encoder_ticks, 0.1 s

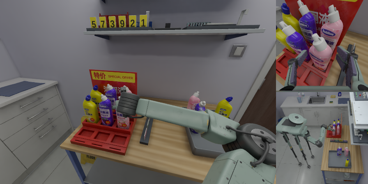R joints 36 101 -69 132 -117 73 67, 665 293 214, 65 48 -59, 59 -80 0, 87. Torso joints 618. Base. Camera 241 34 557, 83 33 -46, 37 -93 0
2458,3195,1262,3547,721,2882,2809,87,618,0,0,2048

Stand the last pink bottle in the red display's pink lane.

2510,3215,1329,3576,777,2927,2827,87,618,0,0,2048
